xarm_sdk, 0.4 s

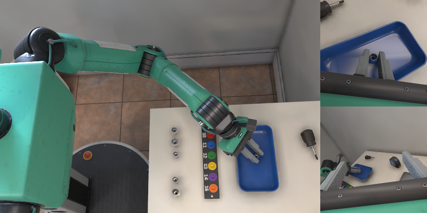R 539 -370 315, 75 65 -15, 61 -76 -21, 110. L 661 14 39, 59 -42 -69, -57 -82 0, 18. Camera 520 -273 1085, -13 40 -91, 99 1 -14
right.set_servo_cartesian([539.2, -369.7, 315.2, -125.8, -75.3, -14.4])
right.set_gripper_position(850)
left.set_servo_cartesian([661.4, 13.8, 39.5, 179.6, -46.7, -34.7])
left.set_gripper_position(136)

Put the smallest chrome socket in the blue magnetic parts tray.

right.set_servo_cartesian([539.5, -369.6, 315.2, -126.0, -75.4, -14.2])
left.set_servo_cartesian([659.9, 14.9, 40.4, 179.7, -46.6, -34.8])
left.set_gripper_position(324)
